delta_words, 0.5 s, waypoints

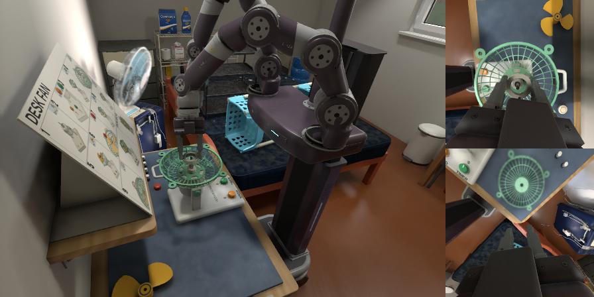R -88 473 976, 0 100 1, -97 0 24, 30. L -77 502 652, 7 93 -37, -99 2 -14, 51. Base. Camera 754, 3 58 81, 100 -6 0

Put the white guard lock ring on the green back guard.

R right 1 L down 29 tipaway 0 close 10 B500500500
